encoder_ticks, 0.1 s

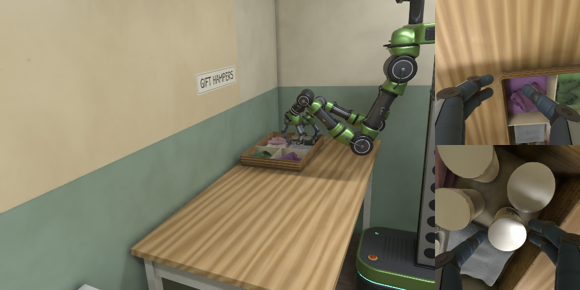R joints -5 12 106 15 -80 159, 579 -146 851, 0 0 -100, -88 -48 0, 64, tips 0 -41 146, 12 40 146, -12 40 146. L joints 13 17 121 16 -100 163, 546 297 967, 0 1 -100, 98 -21 0, 43, tips 0 31 145, 12 -29 147, -12 -29 147. Torso joints 568. Base. Camera 50 1968 1500, 47 -83 -29, -88 -47 -8
1987,2183,3251,2217,1139,3860,64,0,-41,146,12,40,146,-12,40,146,2193,2245,3422,2225,907,3906,43,0,31,145,12,-29,147,-12,-29,147,568,0,0,2048

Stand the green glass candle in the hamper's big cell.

1987,2195,3271,2216,1108,3868,64,0,-41,146,12,40,146,-12,40,146,2193,2245,3422,2225,907,3906,42,0,31,145,12,-29,147,-12,-29,147,568,0,0,2048
